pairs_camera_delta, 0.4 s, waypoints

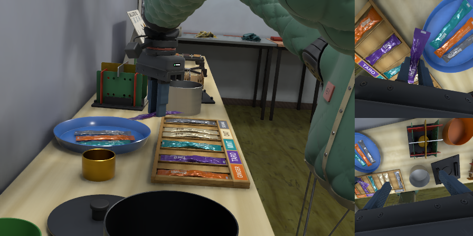R -87 -323 1161, -6 96 28, -4 -28 96, 110. L -44 -18 887, -7 96 27, -64 -26 73, 19. Camera 328, 6 -96 -28

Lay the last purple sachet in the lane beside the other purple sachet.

R: position x=+0 y=+0 z=+0 | L: position x=+59 y=+23 z=-10 rotation rx=-1.9 ry=+24.9 rz=+7.1 grip=-1
